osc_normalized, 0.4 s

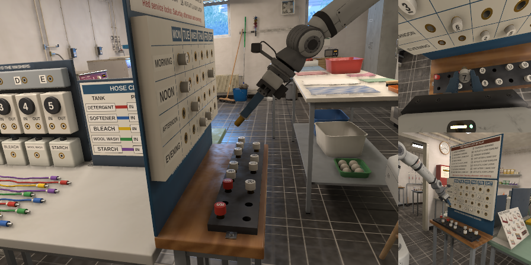R 562 173 1074, 63 16 -76, 10 -99 -13, 25. Camera 400 917 1249, 36 -89 -28, -93 -36 -7

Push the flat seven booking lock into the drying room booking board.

[0.159, -0.524, 0.299, 0.046, -0.347, -0.136, 0.99]
